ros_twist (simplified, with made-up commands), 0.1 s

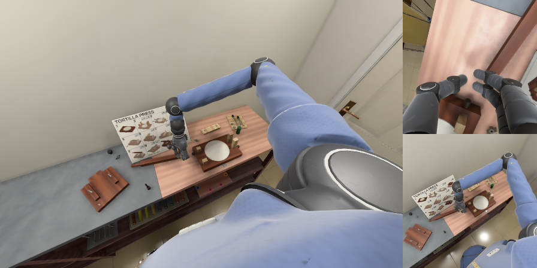R 585 -164 950, -13 8 -99, 97 20 -11, 11, tips 0 -17 174, 15 17 176, -15 16 177. Base. Head -30 49. Camera 124 -47 1701, 57 -32 -76, -50 -87 0

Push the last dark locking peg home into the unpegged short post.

twist: {linear: {x: -0.017, y: 0.225, z: 0.014}, angular: {x: 0.15, y: 0.55, z: 0.66}}
gripper: {position: 0.011}
thumb: {thumb_x: 0.000, thumb_y: -0.023, thumb_z: 0.013}
index: {index_x: 0.000, index_y: 0.013, index_z: 0.016}
middle: {middle_x: 0.000, middle_y: 0.014, middle_z: 0.016}
cmd_vel: {linear: {x: 0.000, y: 0.000}, angular: {z: 0.00}}
head: {pan: 0.00, tilt: 0.00}
